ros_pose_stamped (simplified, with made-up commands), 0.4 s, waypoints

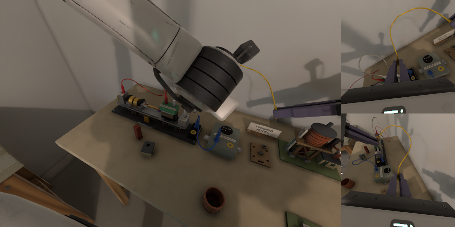R 541 -171 146, 27 75 -61, 89 -44 -14, 10. L 505 56 171, 79 6 -62, -24 -88 -40, 10. Base. Camera 149 29 408, 70 26 -66, 35 -94 0
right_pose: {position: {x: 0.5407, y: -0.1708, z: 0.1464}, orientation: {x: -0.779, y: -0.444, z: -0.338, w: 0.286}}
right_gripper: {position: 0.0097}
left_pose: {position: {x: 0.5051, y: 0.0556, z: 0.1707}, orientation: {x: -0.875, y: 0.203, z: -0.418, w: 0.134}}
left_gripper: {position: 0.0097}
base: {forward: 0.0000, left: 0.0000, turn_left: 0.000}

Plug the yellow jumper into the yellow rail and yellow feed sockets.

right_pose: {position: {x: 0.4958, y: -0.1027, z: 0.1237}, orientation: {x: -0.709, y: -0.409, z: -0.466, w: 0.337}}
right_gripper: {position: 0.0000}
left_pose: {position: {x: 0.4516, y: 0.0963, z: 0.1199}, orientation: {x: -0.869, y: 0.005, z: -0.488, w: 0.085}}
left_gripper: {position: 0.0000}
